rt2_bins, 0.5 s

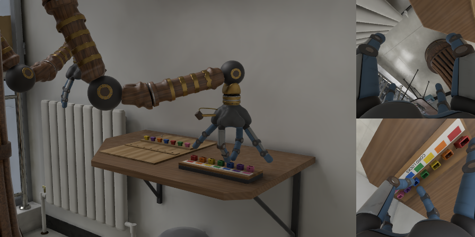R 376 -749 63, 0 0 -100, 98 -18 0, 15, tips 0 -17 179, 145 0 158, 0 17 179, -143 0 160. L 592 84 175, 0 0 -100, 0 -100 0, 195, tips 0 110 179, 110 0 179, 0 -110 179, -110 0 179. Camera -939 -1260 432, 87 47 -17, 48 -88 0

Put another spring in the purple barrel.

0 163 186 145 128 128 122 234 128 128 128 128 128 128 128 128 128 127 128 126 128 128 128 128 128 128 0 128 128 128 128 128 128 128 128 128 128 128 128
